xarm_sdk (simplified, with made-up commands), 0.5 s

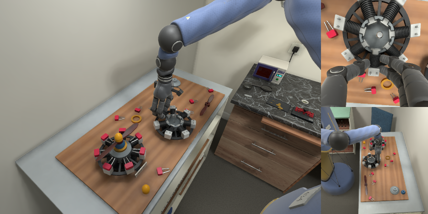R 694 -172 89, 0 0 -100, -26 96 0, 21, tips 0 -22 176, 15 21 178, -15 21 178. Base. Camera 249 268 672, 54 -51 -66, -66 -75 4
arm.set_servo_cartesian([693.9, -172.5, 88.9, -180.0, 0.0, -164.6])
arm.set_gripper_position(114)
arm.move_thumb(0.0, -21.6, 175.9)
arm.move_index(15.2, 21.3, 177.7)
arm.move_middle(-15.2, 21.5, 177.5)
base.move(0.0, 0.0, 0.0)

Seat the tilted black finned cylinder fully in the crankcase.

arm.set_servo_cartesian([693.5, -172.8, 70.3, -179.7, 3.9, -164.6])
arm.set_gripper_position(34)
arm.move_thumb(0.0, 6.4, 162.6)
arm.move_index(15.2, -1.4, 168.2)
arm.move_middle(-15.2, -0.4, 168.9)
